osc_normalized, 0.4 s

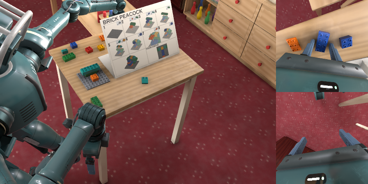R 382 -167 213, 0 0 -100, 0 100 0, 110. L 322 760 19, -2 8 -100, 99 16 0, 50. Base. Camera 523 -663 1077, -3 68 -74, 99 10 6

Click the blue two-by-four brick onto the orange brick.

[0.000, 0.000, 0.000, 0.000, 0.000, 0.000, -1.00, -0.002, -0.001, 0.004, 0.000, 0.000, 0.000, 0.87, 0.000, 0.000, 0.000]
